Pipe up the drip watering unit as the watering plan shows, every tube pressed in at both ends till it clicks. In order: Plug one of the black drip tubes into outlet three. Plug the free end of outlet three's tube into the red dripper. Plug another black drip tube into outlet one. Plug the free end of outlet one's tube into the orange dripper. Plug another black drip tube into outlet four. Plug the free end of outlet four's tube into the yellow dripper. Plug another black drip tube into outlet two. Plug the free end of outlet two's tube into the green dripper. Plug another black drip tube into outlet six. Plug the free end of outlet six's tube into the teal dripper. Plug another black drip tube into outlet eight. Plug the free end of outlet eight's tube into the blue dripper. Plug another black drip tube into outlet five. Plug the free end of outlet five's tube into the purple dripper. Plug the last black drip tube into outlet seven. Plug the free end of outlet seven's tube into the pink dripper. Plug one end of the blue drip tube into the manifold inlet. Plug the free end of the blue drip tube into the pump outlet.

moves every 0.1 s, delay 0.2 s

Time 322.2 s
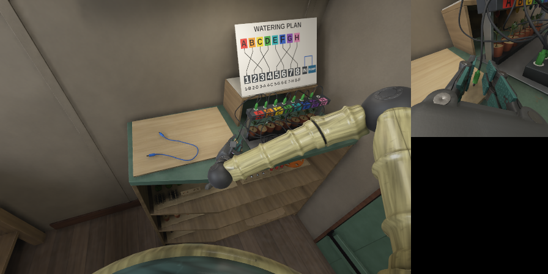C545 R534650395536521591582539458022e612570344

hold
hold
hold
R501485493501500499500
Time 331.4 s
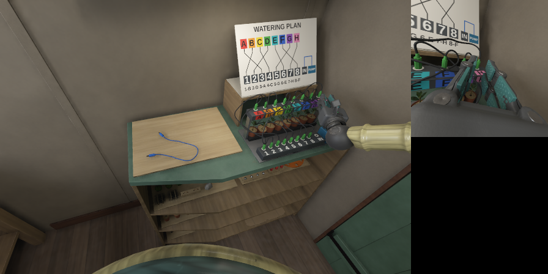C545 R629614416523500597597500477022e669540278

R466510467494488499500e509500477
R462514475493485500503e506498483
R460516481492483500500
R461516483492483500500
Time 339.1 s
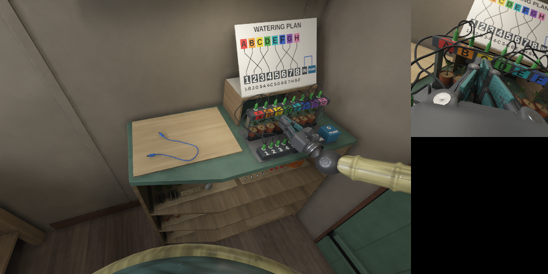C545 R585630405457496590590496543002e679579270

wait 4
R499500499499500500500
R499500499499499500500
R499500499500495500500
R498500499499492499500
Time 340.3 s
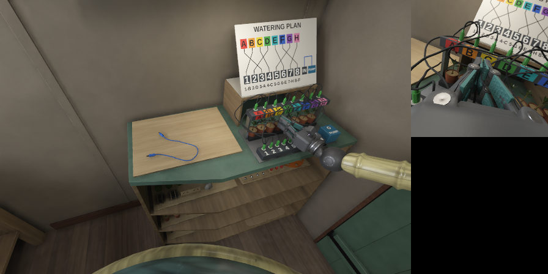C545 R583631404442502581581497558002e679578268

R497502502493496496500e504529487
R498500501496498498516e506591466
Re504582468
Re501565476
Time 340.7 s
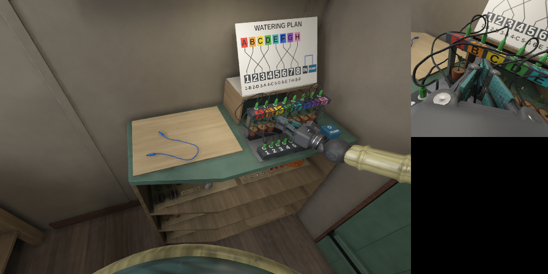C545 R582629405440511579579498561012e680582266

Re500565479
R497500501499498500500e500565479
Re500565479
Re500565479
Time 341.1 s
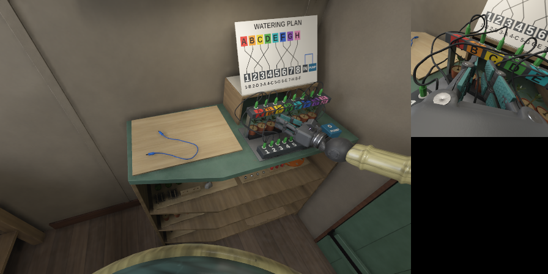C545 R582629405440511579579497561019e681582265

Re500565479
Re500564479
Re500564479
Re500564479
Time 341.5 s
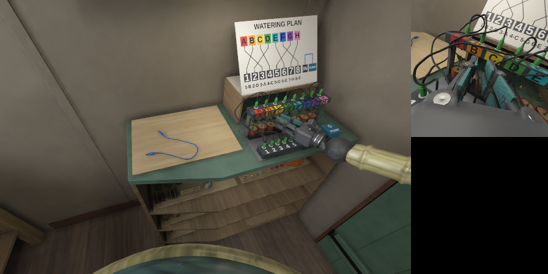C545 R582629405440511579579498561019e680582265

Re500564479
Re499498501
Re500501500
R500499499500500500500
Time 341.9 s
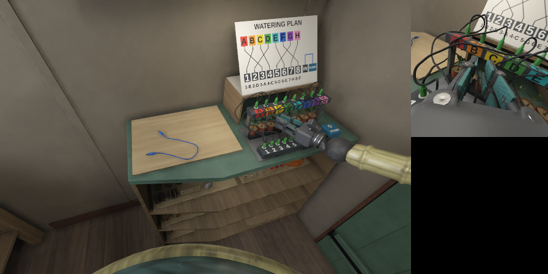C545 R582629405440511579579498561019e680581265

R503498495498501501500
R506498491496503502500
R507496488495506503500e505493486
R506496488496508503500
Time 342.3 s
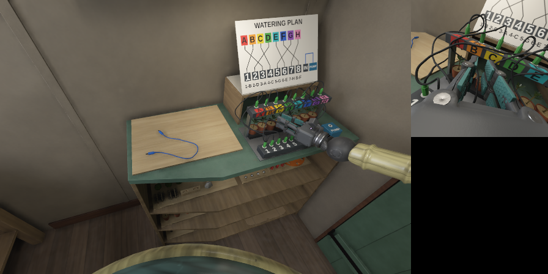C545 R584628402442513580581502558019e681581263

R504496489496509502500
R505498490496509501500
R505496489496510502500
R504495486496513503500
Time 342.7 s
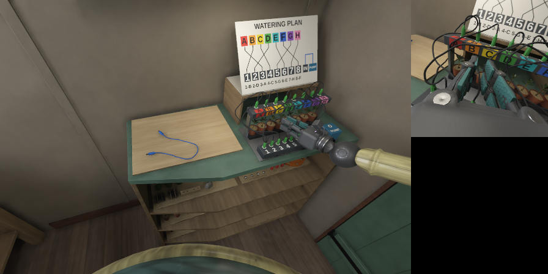C545 R587627397453516587588508547019e682572259

R503495485497517502500
R502495485497519502500e495472508
R502495485497519502500
R502495484497519502500
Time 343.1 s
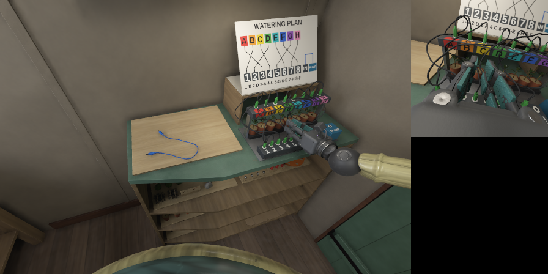C545 R588625391472519594596513526019e680561260

R500495484496519503500
R496494484495519503500
R491494484494518503500
R484494483492516504500
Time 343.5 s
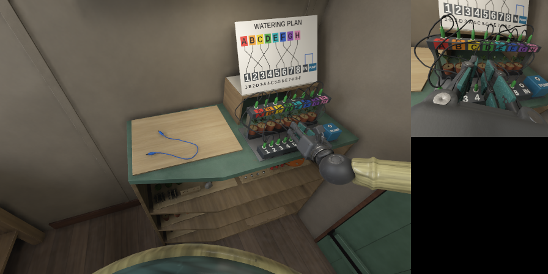C545 R588623383501525597598518495019e677555266

R476495483489514504500
R466496485486510505500
R457497488484506506500
R452497490483503507500
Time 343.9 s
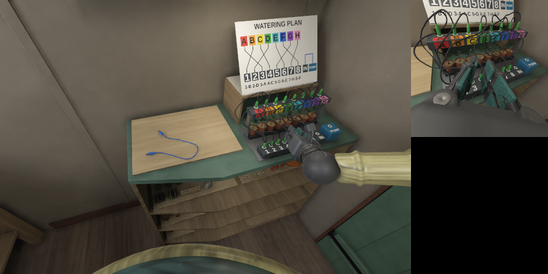C545 R577621376514543589594521475019e670545280

R450498491482501508500
R450498491482500508500
R449498491483500508500
R448499492483500508500
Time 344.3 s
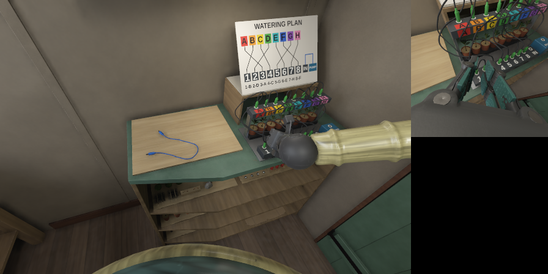C545 R560621372511563577592523468019e657533295

R447500493483501508503
R445502495483504509500
R443504498484506509508
R442507502486509508500
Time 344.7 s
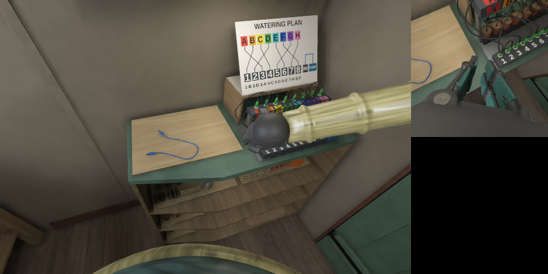C545 R535622368505583555587524457025e641526309

R443509505488511507507
R445512508489513506500
R447514509490515506506
R448514510491515506500
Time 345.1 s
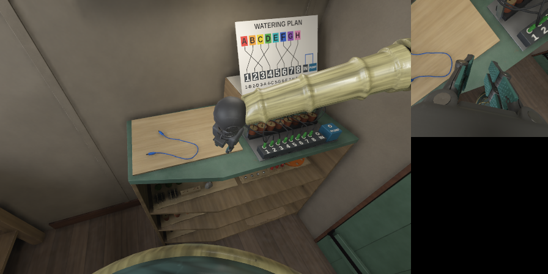C545 R514626370505592540577522440034e620526327

R449514510492515505506
R450514509492516505500
R450514509491516505506
R450514510491515505500
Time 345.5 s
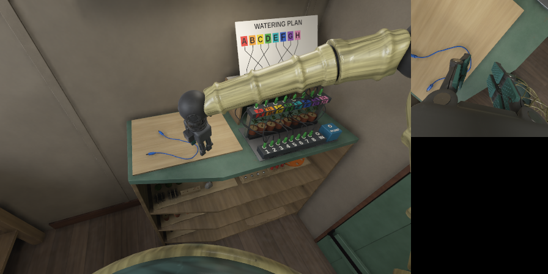C545 R492632374506596526559517421047e598532340

R450514510492515505506e460527520
R449514510492516506500
R450515510492515505504
R454518510493513504500
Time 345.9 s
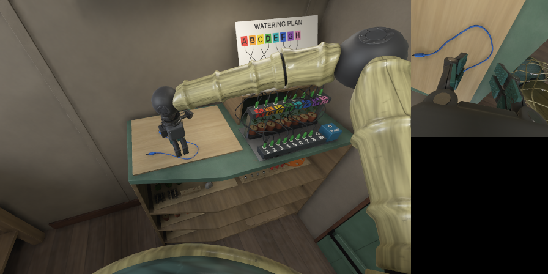C545 R469639379503599511537509407060e579544349

R459522510495510504500
R470524509498505503500
R481522508
R490515506
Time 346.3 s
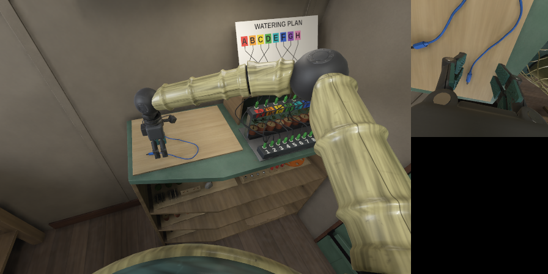C545 R452648383500600502522501403064e563554354

R495509503501500500500
R498505501
hold
hold
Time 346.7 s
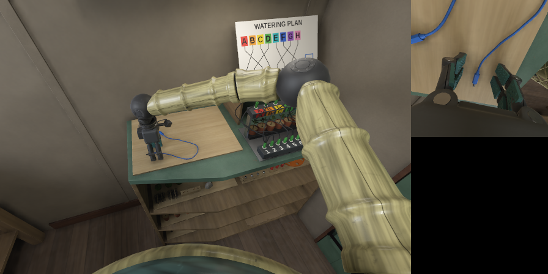C545 R448653385500600502522502403064e559558355

hold
hold
hold
R501500500
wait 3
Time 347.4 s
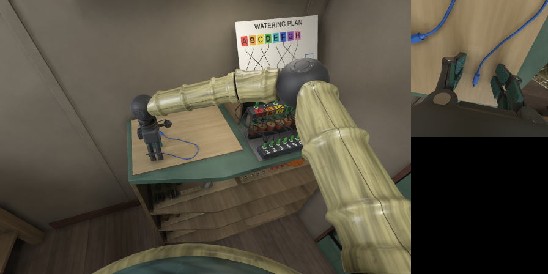C545 R449653385500600502522502403064e559558355

R499497500498499500481
R498496500497499500500
R498499500
R499504500
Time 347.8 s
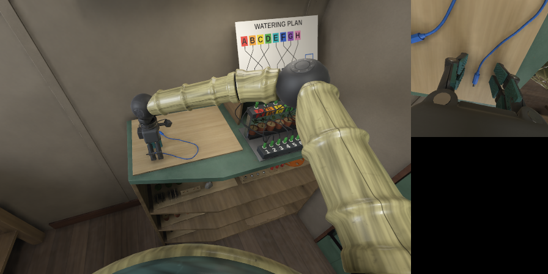C545 R448652385500600500523500403045e559558355

R500504500
R500503500
hold
R500501500500499500460
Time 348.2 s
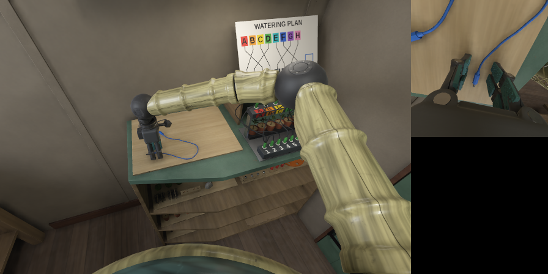C545 R448653385500600500523500403045e558559355

R500501500500499500460
R500501499500500500460
hold
hold
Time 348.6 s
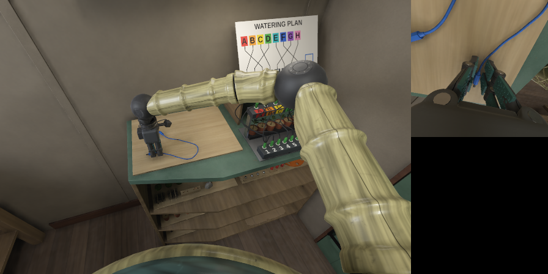C545 R448653385500600500524500403011e558559355

hold
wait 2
R505486501502495500500
R511471502504490501500
R516463500506487501500
